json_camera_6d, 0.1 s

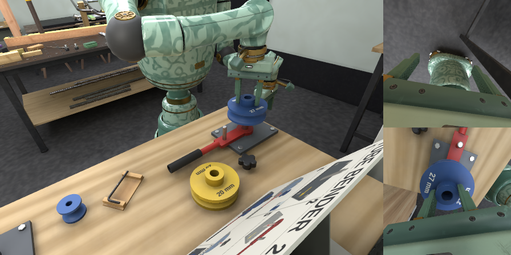R 162 -81 631, 7 81 58, -92 -18 36, 43. L 301 -63 924, 6 81 58, -68 45 -57, 110. Base. Camera 1252, -6 -82 -58
{"right": {"position": [0.162, -0.081, 0.631], "rotation": [-0.391, 0.556, -0.733, -0.918, -0.175, 0.356], "gripper": 0.043}, "left": {"position": [0.301, -0.063, 0.924], "rotation": [0.728, 0.360, -0.584, -0.683, 0.454, -0.571], "gripper": 0.110}, "base": [0.000, 0.000, 0.000]}

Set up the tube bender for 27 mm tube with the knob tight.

{"right": {"position": [0.162, -0.075, 0.636], "rotation": [-0.391, 0.556, -0.733, -0.918, -0.174, 0.357], "gripper": 0.033}, "left": {"position": [0.301, -0.064, 0.924], "rotation": [0.728, 0.359, -0.584, -0.683, 0.454, -0.572], "gripper": 0.110}, "base": [0.000, 0.000, 0.000]}
